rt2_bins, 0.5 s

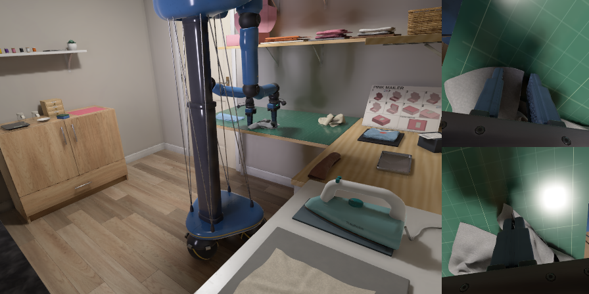R 411 -187 872, 6 0 -100, -100 0 -6, 2. L 385 5 822, -3 -1 -100, 94 33 -3, 33. Base. Camera -1202 -1094 1380, 70 62 -36, 65 -76 -6

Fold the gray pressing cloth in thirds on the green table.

0 128 128 128 128 128 128 241 128 125 121 128 128 135 166 128 128 128
